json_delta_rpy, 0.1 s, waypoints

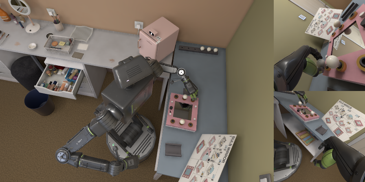R 236 -244 119, -18 20 -96, 65 76 3, 26, tips 15 18 124, 15 75 126, 6 43 74, -10 40 66, -21 39 59. L 315 414 89, 55 7 -83, -70 57 -42, 28, tips 15 -25 124, 23 -66 125, 7 -70 126, -10 -43 56, -22 -42 51. Base. Camera 406 -414 1441, -31 38 -87, 78 62 0

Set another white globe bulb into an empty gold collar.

{"right": {"position": {"x": -0.1, "y": 0.8, "z": 0.3}, "thumb": {"thumb_x": 0.0, "thumb_y": -0.4, "thumb_z": 0.0}, "index": {"index_x": -0.1, "index_y": -0.3, "index_z": 0.0}, "middle": {"middle_x": 0.0, "middle_y": 0.1, "middle_z": 0.2}, "ring": {"ring_x": 0.0, "ring_y": 0.1, "ring_z": 0.2}, "little": {"little_x": -0.6, "little_y": 0.0, "little_z": -0.4}}, "left": {"position": {"x": -2.0, "y": 1.2, "z": -1.6}, "rotation": {"roll": -0.3, "pitch": 0.1, "yaw": -15.9}, "grip": 0.14, "thumb": {"thumb_x": 0.7, "thumb_y": -11.2, "thumb_z": -2.9}, "index": {"index_x": 0.1, "index_y": 2.9, "index_z": -0.7}, "middle": {"middle_x": -0.1, "middle_y": 7.8, "middle_z": -2.3}, "ring": {"ring_x": -0.2, "ring_y": 0.2, "ring_z": -0.2}, "little": {"little_x": 0.4, "little_y": 0.0, "little_z": -0.1}}, "base": {"forward": -0.1, "left": 0.0, "turn_left": 0.0}}
